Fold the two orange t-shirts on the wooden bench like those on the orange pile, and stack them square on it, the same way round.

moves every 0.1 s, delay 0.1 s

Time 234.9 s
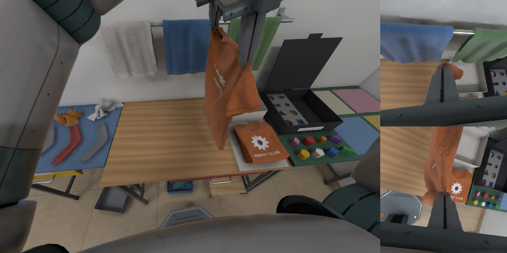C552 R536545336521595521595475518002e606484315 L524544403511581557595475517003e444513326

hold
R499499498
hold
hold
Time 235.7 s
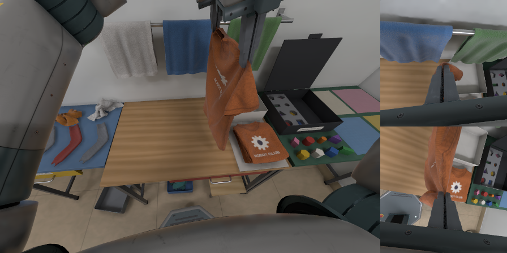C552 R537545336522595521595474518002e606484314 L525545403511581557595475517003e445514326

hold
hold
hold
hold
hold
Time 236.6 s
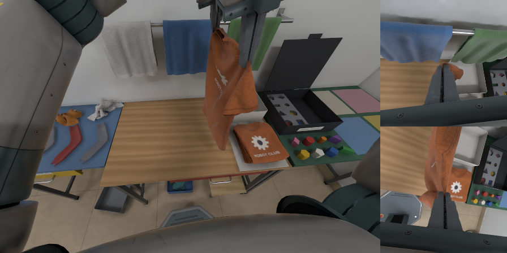C552 R537545336522595521595474518002e606484314 L525545403511581557595475517003e445514326

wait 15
R503503499500500499500 L503503499500500499500
R506508501500499498500 L506508501
R510514502500498498500 L510513502500500498500
R510517503499498498500 L510516504500500498500
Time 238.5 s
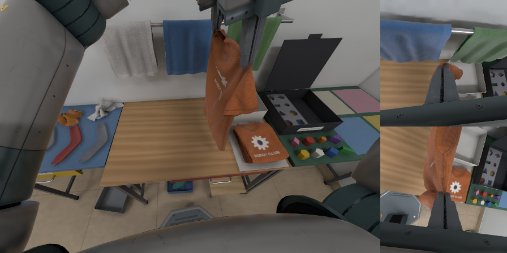C552 R539548337523595521594473519002e607486315 L527548404512581557595474517003e446515326

R510519502499497498500 L509519503500500497500
R508521502499497497500 L507521503500500497500
R505523501500496497500 L504524502500500496500e497516505
R502525501500496496500 L502525501500500496500
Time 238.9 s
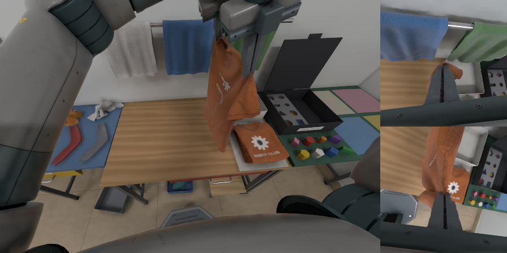C552 R542555338525595521593471522002e609490317 L530554405515581557594471517003e446520328

R497527499500496496500 L497528500499500496500
R493529499499496495500 L493529499499501496500
R486531498499495495500 L486531498499501495500
R480532497499495495500e470505521 L480532497499501494500
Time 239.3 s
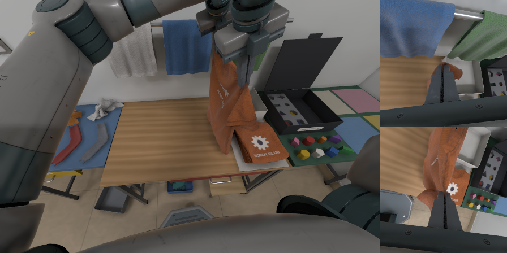C552 R540565338529593522590466527002e604493323 L528565406519581556593467516003e440527330

R476533495500495495500 L477532496498501494500
R475532494500495495500 L475532495498501495500
R475532494500495496500 L475531494498501496500
R475530495500495496500 L475531494499500496500
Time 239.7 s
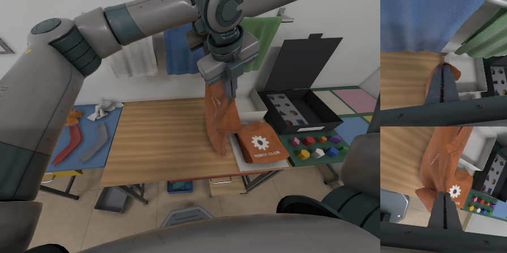C552 R533576337533591523586461533002e592494330 L521576404525580554591461516003e429536331

R475529495501495496500 L475529495499500496500
R473528494501495496500 L474528495499501496500
R473526494501495497500 L473526495499501496500
R473525494500496497500 L473525494499501496500e469521494
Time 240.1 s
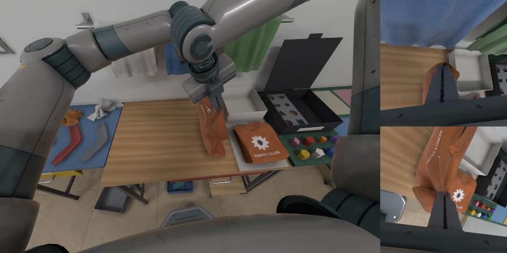C552 R524587336536590526582456537002e577497336 L512586403529580553589457516003e417545330

R475523495500496497500 L475523494499501496500e470519493
R476521495500497497500 L476521494
R479518495501497498500 L479517495499500497500
R482515495501498498500 L482515496
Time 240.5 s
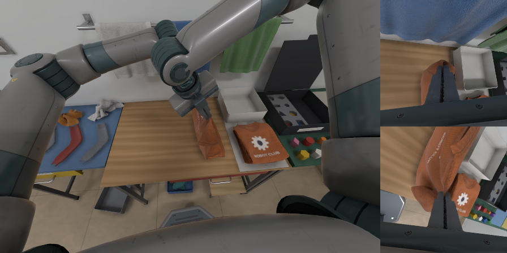C552 R516595334538588527579453540002e563502340 L504595402532579552587454516003e407551327

R489509497 L489508497
R495503498500499500500 L495504498
hold
R501499498
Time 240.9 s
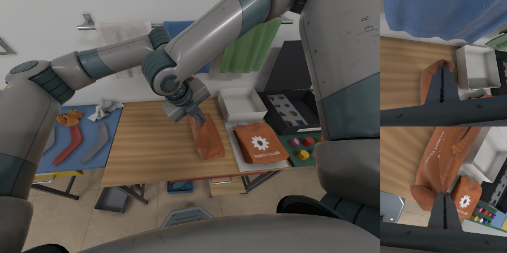C552 R513598334538588528578453541002e559504341 L501598401533579552587453516003e405553326

hold
hold
hold
R500499499
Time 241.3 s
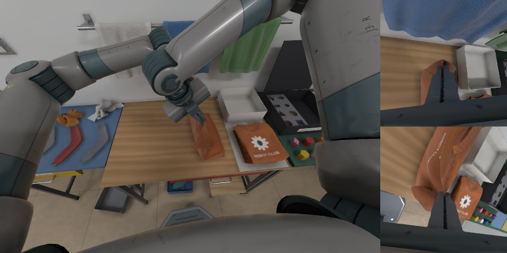C552 R513598334538588528578453541002e559504341 L501598401533579552587453516003e404553326

hold
B500508500
B500523500
B500539500
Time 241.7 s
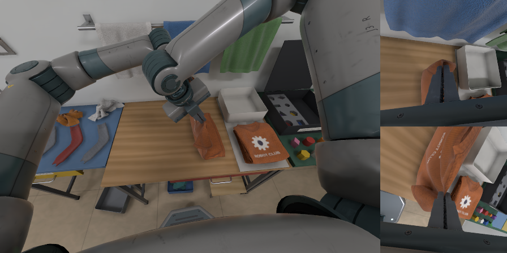C552 R512598334537588528578454541002e557504341 L500598401532579552587454516003e402553326

B500550500
B500554500
R498499498500500499500 B500550500
L503499499 B500539500
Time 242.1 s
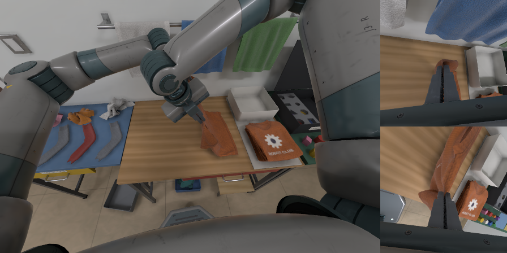C552 R513598334539588529577452541002e561504342 L501598401534579552586452516003e406553326

B500522500
hold
hold
hold
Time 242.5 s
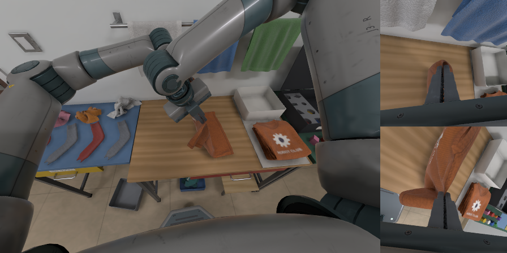C552 R514598334539588528578453541002e560504341 L502598401533579552587453516003e405553326

hold
hold
hold
hold
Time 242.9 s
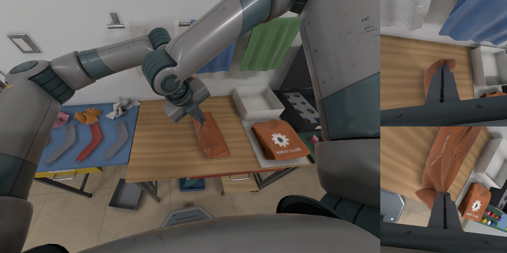C552 R513598334539588528578453541002e559504341 L501598401533579552587453516003e405553326

L502499499
hold
hold
hold
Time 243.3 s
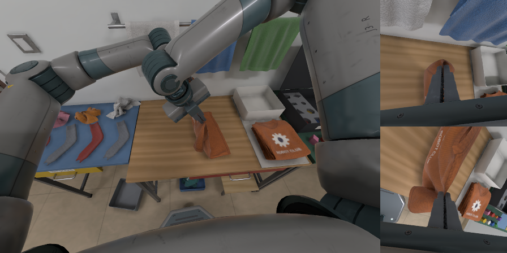C552 R513598334538588528578453541002e559504341 L501598401533579552587453516003e404553326

hold
hold
hold
hold
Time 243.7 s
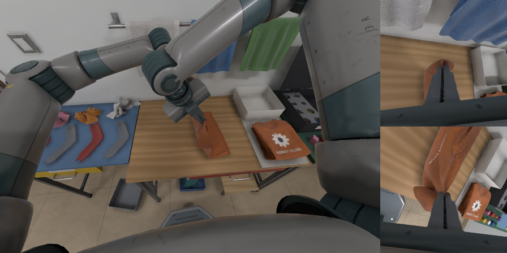C552 R513598334539588528578453541002e559504341 L501598401533579552587453516003e404553326

hold
hold
hold
hold
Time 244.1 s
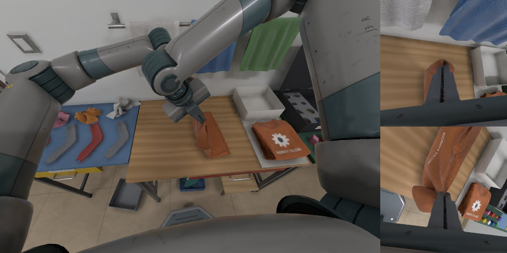C552 R513598334538588528578453541002e559504341 L501598401533579552587453516003e404553326

hold
hold
hold
hold
hold
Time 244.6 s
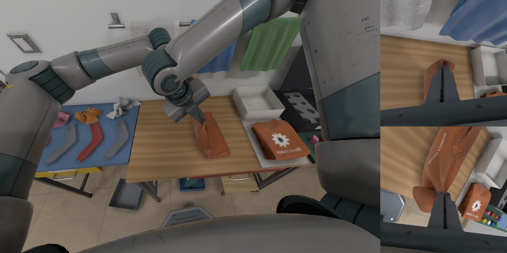C552 R513598334538588528578453541002e559504341 L501598401533579552587453516003e404553326

hold
hold
hold
hold
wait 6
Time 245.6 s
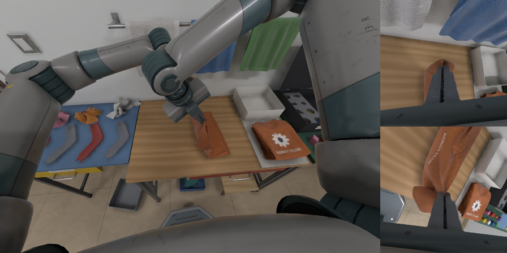C552 R513598334538588528578453541002e559504341 L501598401533579552587453516003e404553326

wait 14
R495504498499498499500 L495504497
R490510496498496499500 L490510496500500501500
R484517495496495498500 L483517495499500501500
R480521494495493498500 L479520495499501501500
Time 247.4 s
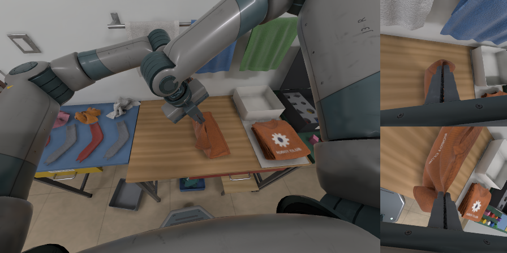C552 R510601333539588528576453545002e555506342 L498601401532579552587454516003e402555325

R477524494495492498500 L477523494498501501500
R475526493495491498500 L475526493
R473528493494491498500 L474527492498501502500
R473529492494491498500 L473528492
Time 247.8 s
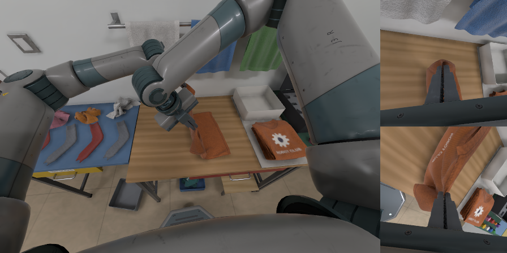C552 R503609332539588526570454554002e546514345 L491608399532580550588455516003e395560322

R473529492494491498500 L474529492498501502500
R474528493494491499500 L474528493
R476526493494491499500 L476526493499500502500
R478524493494492499500 L477524494499500502500
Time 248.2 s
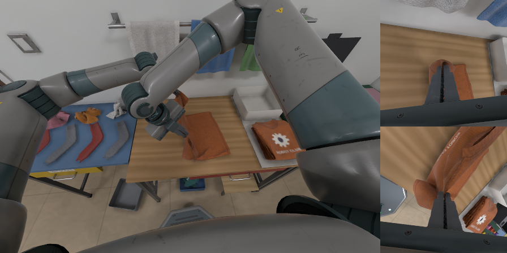C552 R494619329539589523563456564002e536523346 L482619397531582548589457516003e389565318

R481520494496493499500 L481520494
R484516495496494499500 L485517495499501501500
R490510497 L491510496
hold
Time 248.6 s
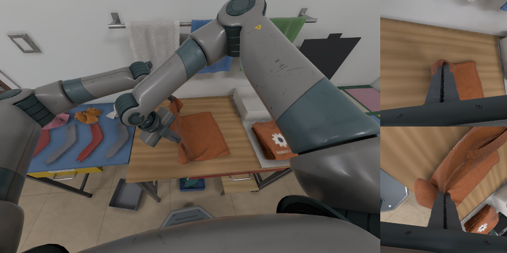C552 R487626328538590521557459571002e530529346 L475626395530583547590459516003e385568315

hold
hold
hold
hold
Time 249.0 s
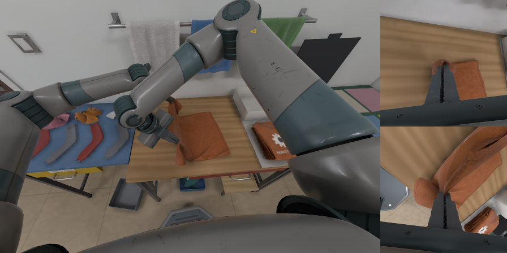C552 R486627328538590521556460572002e530529346 L474627395530583547590459516003e385568315

R502499499 L502499500
R503499500 L503498500
hold
hold
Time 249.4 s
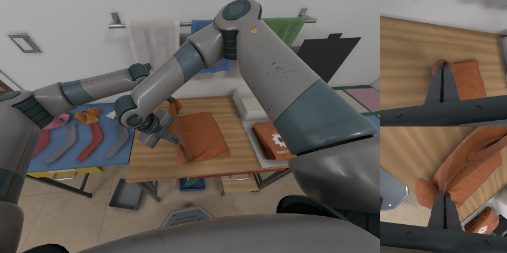C552 R487627328538590521556460572002e530529346 L475626395530583547590459516003e385568315

hold
L501499499
hold
hold
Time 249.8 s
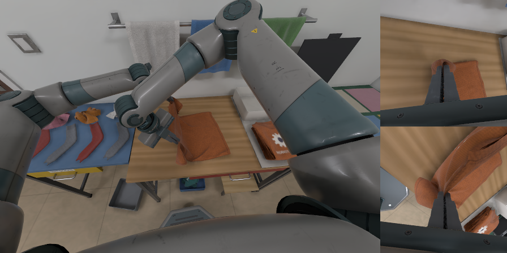C552 R487627328538590521556460572002e531529346 L475626395530583547590459516003e385568315

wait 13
R495502496 L495502497
R489504494 L489505495
R482508492500501500500 L481508492499500500500
R478510492 L477510492
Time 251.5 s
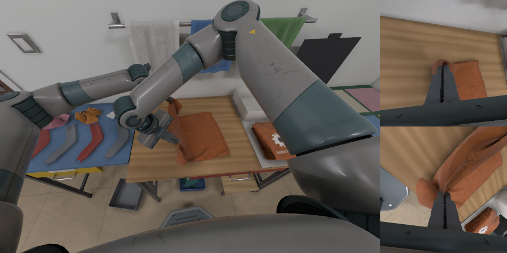C552 R484628327538590521556460572002e527531345 L472628394530583547590459516003e382569313

R476513492500501500500e474513493 L475513492
R475515492500501500500e473514492 L476515493499500500500
R476517493500502500500e475514492 L477517494
R476518494501503501500e478517493 L478518495498501501500
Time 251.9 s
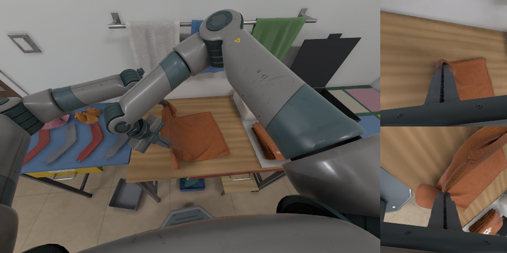C552 R476633325539590520557459571002e518535343 L464632392530584546590459516003e377571308

R477519498501505501500 L480520498498502500500
R478520501501506502500 L481521501498502500500
R480522505501507502500 L482522505498502500500
R481522508501507502500 L484522508498502500500
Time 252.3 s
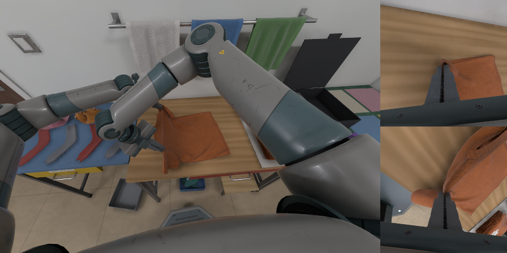C552 R468639324540590518562459567002e511542340 L457640392531585543590459515003e374574305

R483521510501506501500 L487521510498502500500
R485520511501506501500 L489519511499502500500
R488518510501505501500 L492517511499502500500
R492515509501504502500e496518499 L494514510
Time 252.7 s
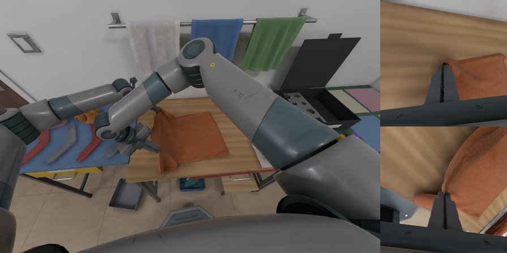C552 R462647328540590516567459562002e507549339 L452647395532586540590460514003e375577305

R495509506501502501500e499515500 L497509506e506502504
R498503503501501501500
L500499500
hold
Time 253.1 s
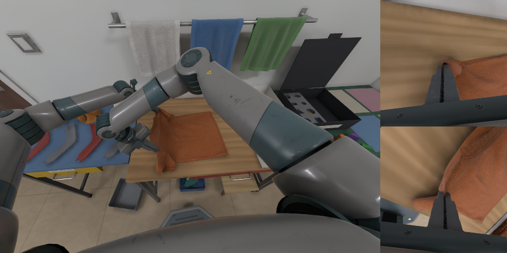C552 R460651330540590515569459559002e507552338 L450651398532586539591460513003e376577306

hold
R502499499
hold
hold
R501499499
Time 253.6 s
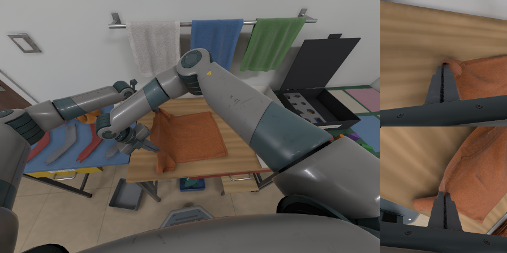C552 R460651330540590516569459559002e507552339 L450651398532586540591460513003e376577306

hold
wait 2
R496503498501504501500 L497503499499497499500
R491508498502509502500 L493507498497493499500
R486514497504514502500 L488513497496489499500
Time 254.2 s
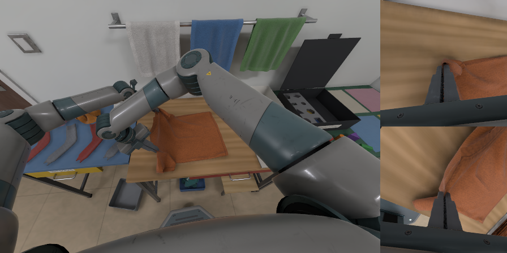C552 R458652330540591515572459556002e506554338 L449652398532586539590459516003e375578306

R483517497505517503500e490525492 L485515497495487499500
R483519496505520503500e492533492 L484518497494485498500
R483519496506521504500e491532491 L484519497494484498500
R485520496506521503500 L486520497494485498500
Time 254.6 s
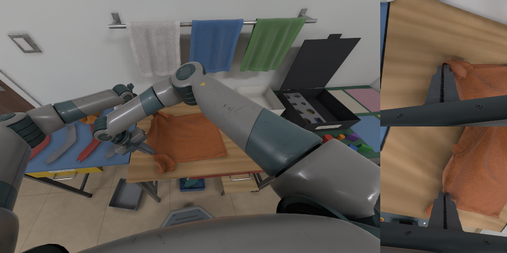C552 R453658329540591511584459536002e503563335 L444658397527588538585459534003e375580305

R486519497507520503500 L487519497494486498500
R488518496506518502500e489525488 L488518497495488497500
R490517496506516502500e492528489 L490516497495489497500
R493514497505514501500e494525490 L492514498496491497500
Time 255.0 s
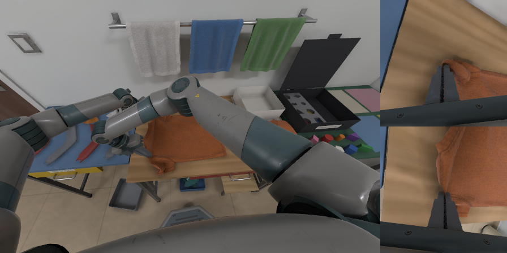C552 R448665328540591508590459513002e499571331 L439665396525590536577459549003e376583304

R495511498505512501500 L495510499497493498500
R497506499 L498506499498496499500
hold
L500500499
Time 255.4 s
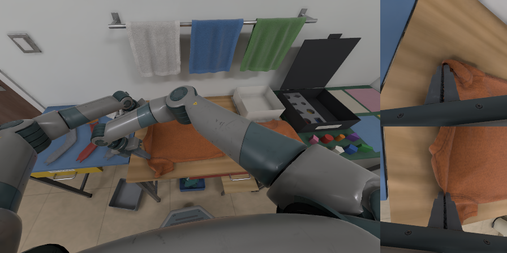C552 R446668328541591508591459502002e498575329 L438668396524590535573459555003e376585303

hold
hold
hold
R501499499500501500500
hold
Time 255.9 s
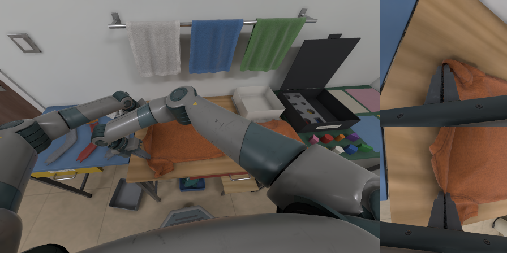C552 R446668328541591508591459502002e498575329 L438668396524590535573459555003e376585303

hold
L499499499500502503510
L498499499499504507524
L497499499499506511500
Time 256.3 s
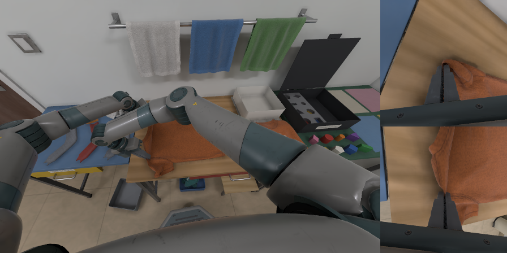C552 R446668328541591508591459502002e498575329 L437668396523591535574460554017e377584304

R502499499 L497498499499508513519
L497498500499509515500
L496499501498510516520
L498499502498511517500
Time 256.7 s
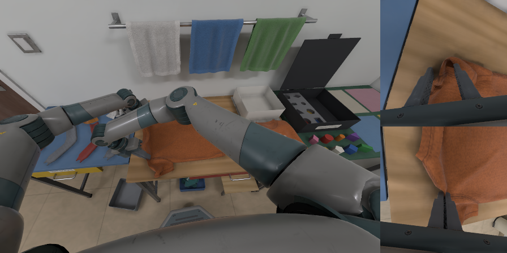C552 R446668327541591508591459502002e498575329 L436668396510594531585476546066e381581308

L499499503499512517504
L500500506502514514500
L501500511506516511505
L503501517507517509500
